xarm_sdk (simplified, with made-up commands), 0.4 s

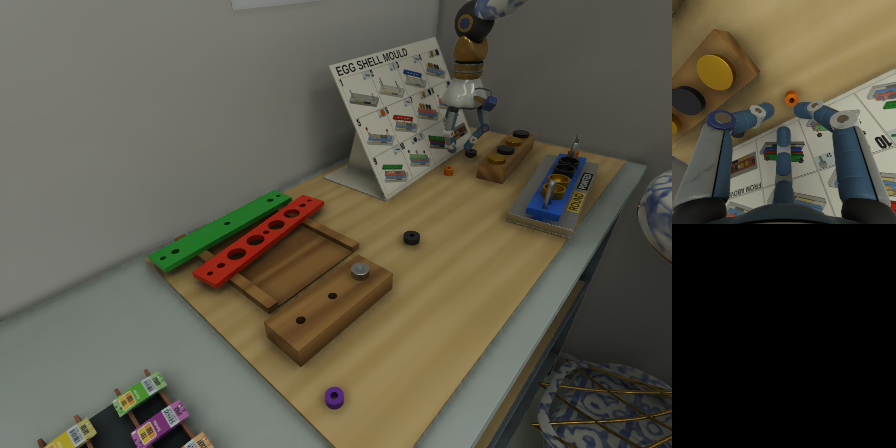R 590 45 85, 0 0 -100, 86 51 0, 27, tips 0 -22 146, 19 11 146, -19 10 147. Base. Camera 203 824 425, 60 -58 -55, -72 -70 -5
arm.set_servo_cartesian([589.5, 44.9, 84.8, -179.9, -0.2, 120.6])
arm.set_gripper_position(164)
arm.move_thumb(0.0, -21.5, 146.4)
arm.move_index(19.1, 10.9, 146.3)
arm.move_middle(-19.0, 10.5, 146.5)
base.move(0.0, 0.0, 0.0)

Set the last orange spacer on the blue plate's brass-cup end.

arm.set_servo_cartesian([599.3, 53.8, 67.1, -180.0, 0.0, 115.8])
arm.set_gripper_position(165)
arm.move_thumb(0.0, -21.3, 146.4)
arm.move_index(18.4, 10.9, 146.2)
arm.move_middle(-18.8, 10.5, 146.5)
base.move(0.0, 0.1, 0.0)
